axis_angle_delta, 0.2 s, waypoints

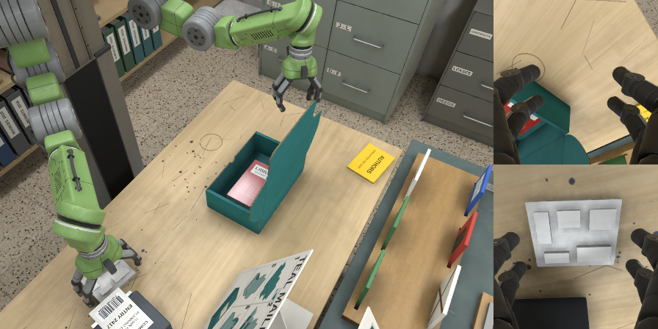R 428 -426 30, -4 1 -100, 18 98 0, 114, tips 18 -65 147, 18 65 147, -18 65 147, -18 -66 147. L 560 231 126, 8 -10 -99, 72 69 -1, 74, tips 19 45 147, 18 -44 147, -18 -44 147, -18 45 147. Base. Camera 900 -616 934, -32 55 -77, 85 52 1

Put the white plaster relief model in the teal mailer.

right position: 0.0 -0.1 -1.8; rotation: -0.64 -0.76 -0.11 0.3; gripper: 11.4; thumb: 0.0 0.0 0.0; index: 0.0 0.0 0.0; ring: 0.0 0.0 0.0
left position: 0.0 0.0 0.0; gripper: 7.4; thumb: 0.0 0.0 0.0; index: 0.0 0.0 0.0; middle: 0.0 0.0 0.0; ring: 0.0 0.0 -0.1
